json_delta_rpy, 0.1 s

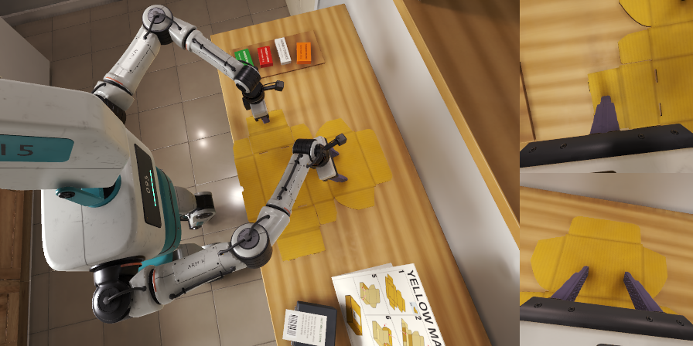R 692 -2 879, 51 -2 -86, -4 -100 0, 84. L 501 252 877, 15 -1 -99, -4 -100 0, 0. Base. Camera 410 -283 1852, 1 33 -94, 96 -26 -8

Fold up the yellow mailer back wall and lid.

{"right": {"position": {"x": -4.8, "y": 7.6, "z": 0.0}}, "left": {"position": {"x": -3.7, "y": 7.2, "z": 0.0}}}
